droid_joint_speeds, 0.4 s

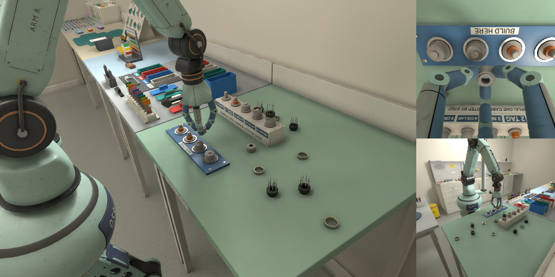R joints -25 19 123 -7 31 -46, 352 168 67, 1 0 -100, 22 97 0, 22, tips 0 -19 146, 16 10 146, -17 9 146. Torso joints 277. Base. Camera 259 -559 497, 13 83 -54, 97 -22 -11

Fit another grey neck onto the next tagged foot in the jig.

[-0.28, -0.06, 0.11, -0.08, -0.03, 0.35, 0.95, 0.000, -0.004, 0.000, 0.005, 0.003, 0.002, -0.003, 0.004, 0.000, 0.000, 0.000, 0.000, 0.000]
